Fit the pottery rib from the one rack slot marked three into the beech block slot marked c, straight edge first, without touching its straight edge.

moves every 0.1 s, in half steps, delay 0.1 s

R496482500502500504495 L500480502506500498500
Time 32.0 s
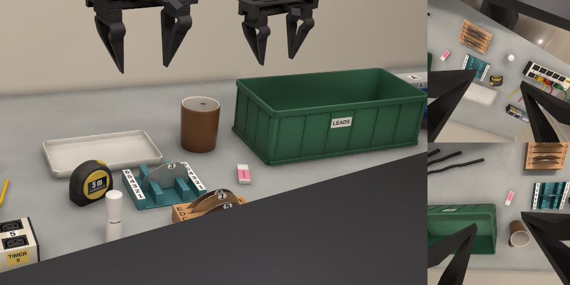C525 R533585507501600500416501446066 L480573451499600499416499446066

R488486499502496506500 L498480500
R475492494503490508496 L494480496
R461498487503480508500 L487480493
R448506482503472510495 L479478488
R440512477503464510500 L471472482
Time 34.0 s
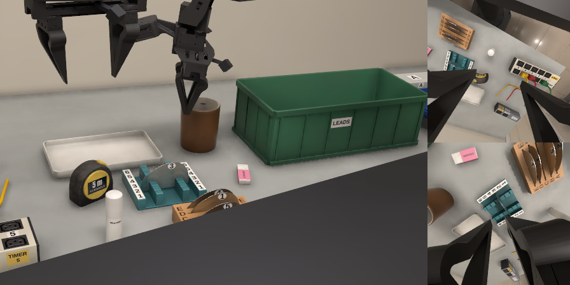C525 R493605489485599495505496400020 L463574440499600497416498446066

R459548485501456514500
R476550496501462510500
R486546501501472508500
R492540505500484506500
R496530504
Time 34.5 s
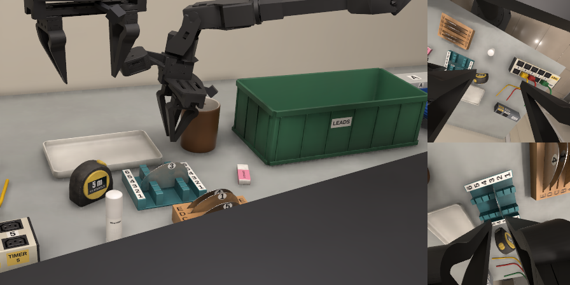C525 R488617487483598492532498405020 L463574440499600497416498446066

R498520502
hold
R496498502
hold
hold
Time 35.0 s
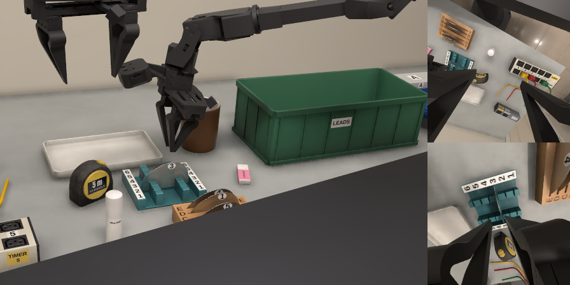C525 R488621487482598491533498406020 L463574440499600497416498446066

R494494500
R494504494
R493518489498500504500
R493530487
R495538488
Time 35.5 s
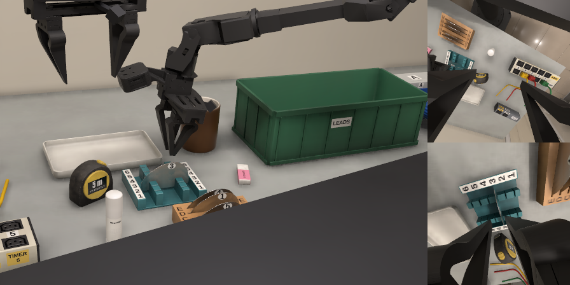C525 R488624486482598491533498406020 L463574440499600497416498446066

R495534492
R496526496
R494514496
hold
hold
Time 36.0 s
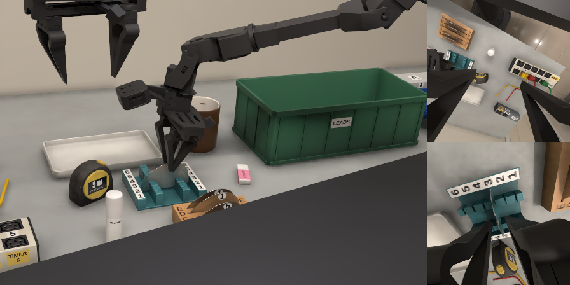C525 R488631486482598491533497406020 L463574440499600497416498446066

R492490497500498504490
hold
hold
hold
R492488499500500506490
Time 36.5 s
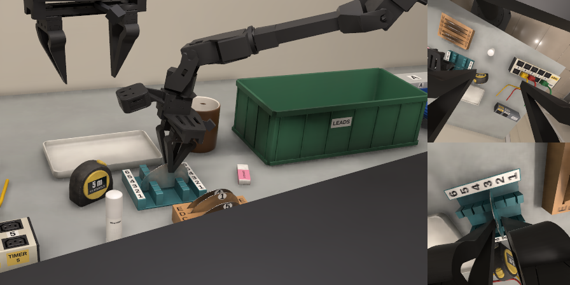C525 R488631486483598491534497406010 L463574440499600497416498446066

hold
hold
R494486496
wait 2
R490460499500500506500
R484436499501500510500
R484420499
R484404501501500512500
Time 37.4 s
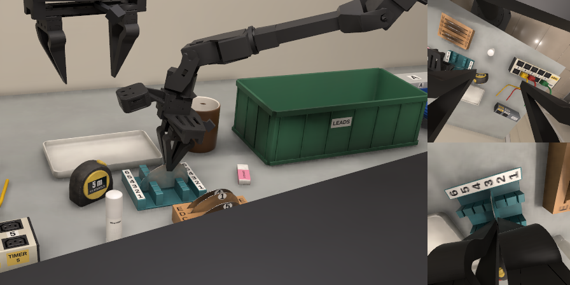C525 R488631486482598491533498406000 L463574440499600497416498446066

R480380502
R478360502503500516500
R489358493
R502358480
R525372456501502512500
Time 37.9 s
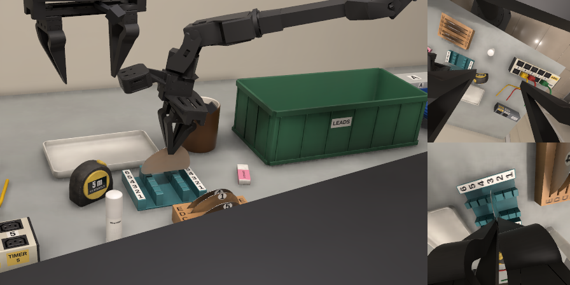C525 R489621485481598491533498406000 L463574440499600497416498446066

R545390434
R558408417501504512500
R565420407501504512500
R567434405
R563444409499502512500
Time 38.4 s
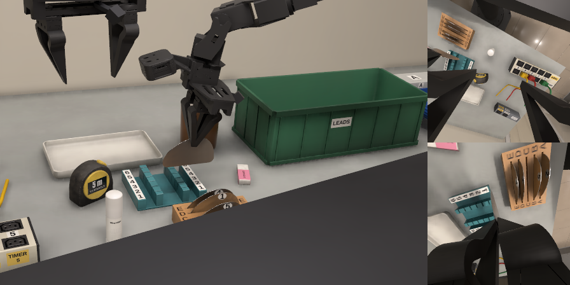C525 R500612472481598492531498405000 L463574440499600497416498446066

R550456426499502512500
R536466443
R523492466501500508500
R517512481500500502500
R507512491
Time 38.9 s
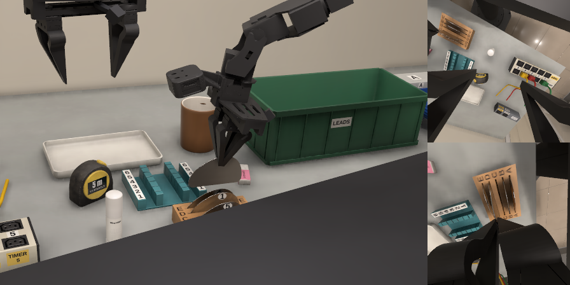C525 R510614460481598492530498405000 L463574440499600497416498446066

R500508496
R498506496
R498506496
hold
hold
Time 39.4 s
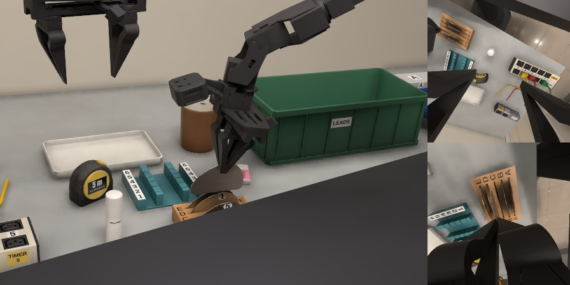C525 R511617460481598492530498404000 L463574440499600497416498446066

hold
hold
R500502496
R500508494
R502518494
R501526492500502500500
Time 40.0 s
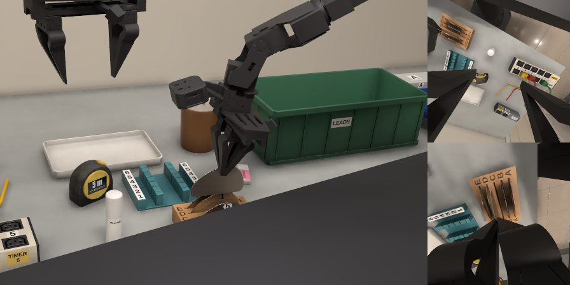C525 R511618460481598492530498405000 L463574440499600497416498446066

R502532494
R502530494
R500526496
R498518496500498502500
R498510496
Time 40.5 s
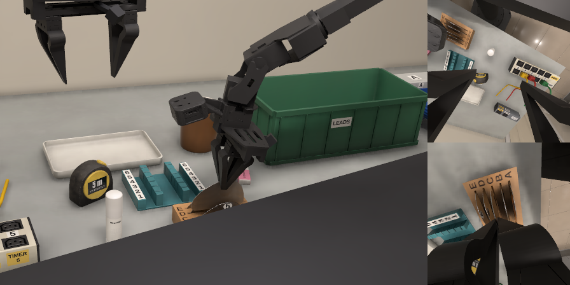C525 R511624459482598492529498404000 L463574440499600497416498446066

hold
hold
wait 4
R498500496
R500504496
R500506496
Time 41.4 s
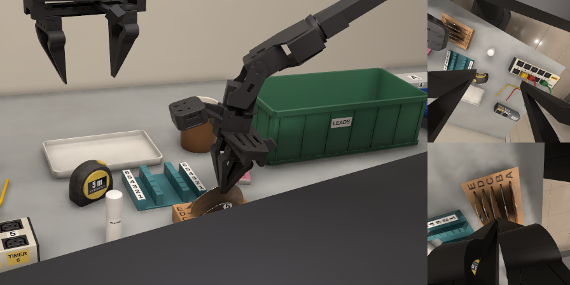C525 R511625459482598492529498404000 L463574440499600497416498446066

R500506496
R500508496
R498510496
hold
hold
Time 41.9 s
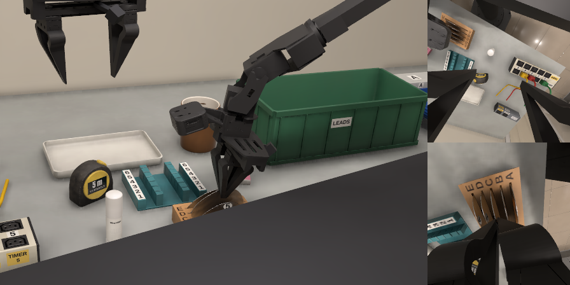C525 R512627459481598492529498404000 L463574440499600497416498446066

hold
hold
R496502498
R496510498
R496516498
R498518498
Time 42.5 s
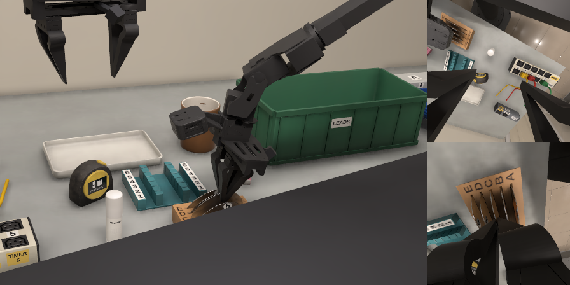C525 R512629459482598492530498404000 L463574440499600497416498446066

R498514500
R498508500
hold
hold
R496490500500500502510
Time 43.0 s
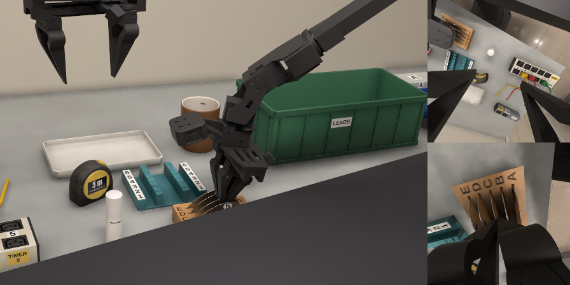C525 R511631459481598492530498405000 L463574440499600497416498446066

R490476499498500506509
R486464499499500508500
R484454497
R482450499499500510500
R482446499
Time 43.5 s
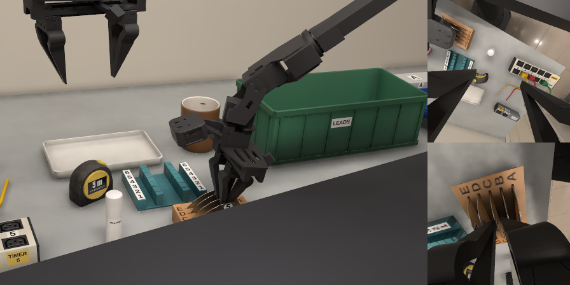C525 R512632459481598492530498405008 L463574440499600497416498446066

R480438500
R480430500
R478416498499502512500
R474402498499502514532
R474388498
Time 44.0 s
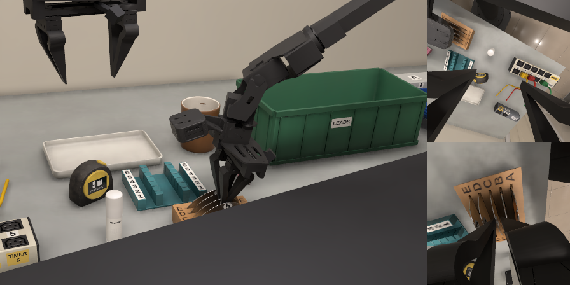C525 R512630459482598492530498405008 L463574440499600497416498446066

R476378498
R478372498
R480374498
R482384497
R482396497
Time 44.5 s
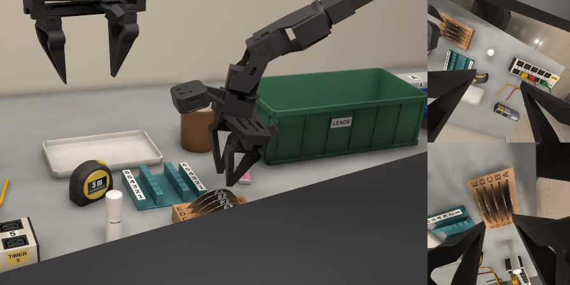C525 R512619459481598492529498404040 L463574440499600497416498446066

R482414497499498512500
hold
hold
hold
hold
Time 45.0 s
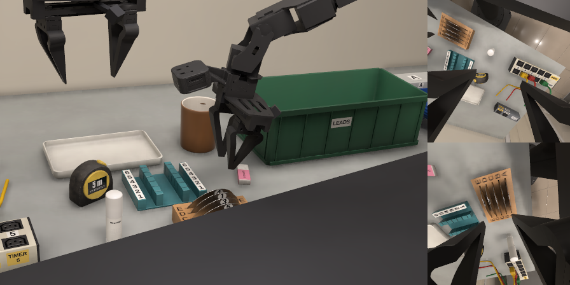C525 R512611459481598492529498404040 L463574440499600497416498446066

hold
hold
hold
hold
hold
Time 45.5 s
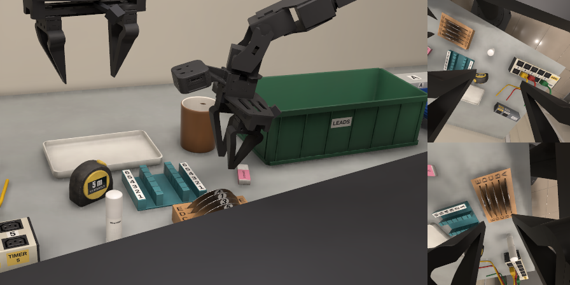C525 R512611459481598492530498404040 L463574440499600497416498446066

hold
hold
hold
hold
hold
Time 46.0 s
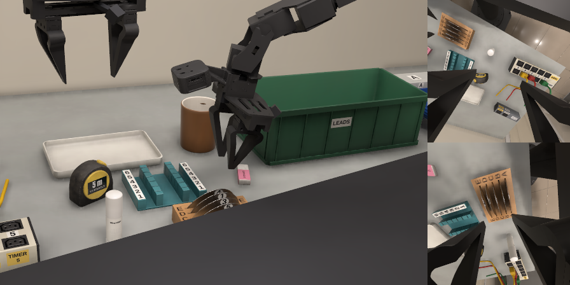C525 R512611459481598492530498404040 L463574440499600497416498446066

done
